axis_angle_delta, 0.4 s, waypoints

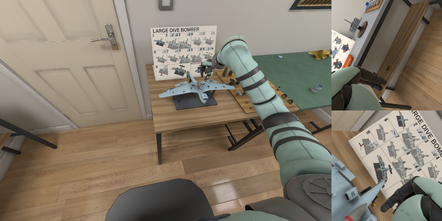R 585 -301 979, 2 -9 -100, 99 14 1, 11, tips 12 23 105, 13 56 106, 6 37 62. L 146 555 904, -21 -1 -98, -15 -99 5, 81, tips 13 10 103, 18 -89 104, 3 -90 105. Base. Camera 148 -15 1338, 59 -13 -80, -18 -98 3

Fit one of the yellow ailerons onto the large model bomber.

right position: -3.2 -14.3 -1.4; rotation: 0.49 -0.46 -0.74 4.0; gripper: 1.2; thumb: 0.0 -0.1 0.0; index: 0.0 0.1 -0.1; middle: 0.0 0.0 0.0
left position: 0.0 0.0 0.0
base: 0.0 0.0 0.0
